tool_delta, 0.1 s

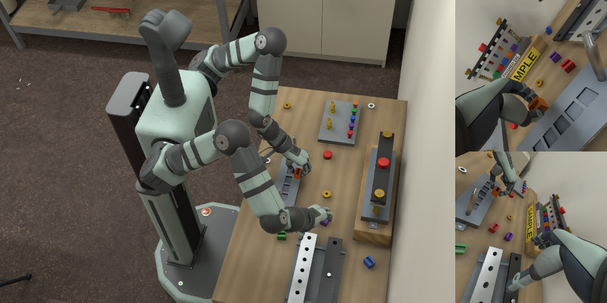R 82 1302 722, 0 100 0, 72 0 69, 81, tips 13 -10 103, 18 89 104, 3 90 105, -11 90 102. L 61 1380 970, 0 100 -1, -94 0 35, 18, tips 13 -24 104, 20 -54 105, 6 -55 104, -9 -36 47. Base. Camera 1461, -10 78 61, 99 13 0

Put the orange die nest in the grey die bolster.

R500500500 L530529511500500495485t501489497i499506498m500505498r500500500 B500500500
